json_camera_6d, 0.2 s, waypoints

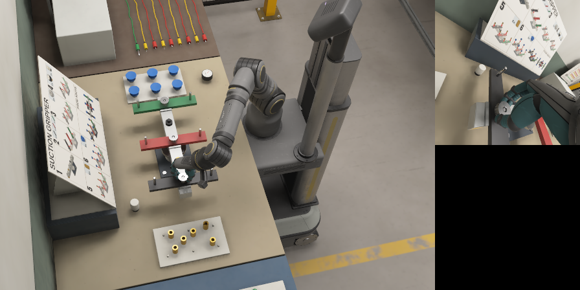R -108 101 1813, -5 57 82, -90 -38 21, 22, tips 13 21 104, 21 55 105, 6 56 105. Base. Camera 2491, 5 -57 -82
{"arm": {"position": [-0.108, 0.101, 1.813], "rotation": [-0.431, 0.732, -0.528, -0.901, -0.381, 0.207], "gripper": 0.022, "thumb": [0.013, 0.021, 0.104], "index": [0.021, 0.055, 0.105], "middle": [0.006, 0.056, 0.105]}, "base": [0.000, 0.000, 0.000]}

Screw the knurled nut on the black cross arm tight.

{"arm": {"position": [-0.108, 0.100, 1.813], "rotation": [-0.541, 0.679, -0.496, -0.839, -0.470, 0.272], "gripper": 0.000, "thumb": [0.023, 0.050, 0.093], "index": [0.018, 0.042, 0.100], "middle": [0.005, 0.042, 0.099]}, "base": [0.000, 0.000, 0.001]}
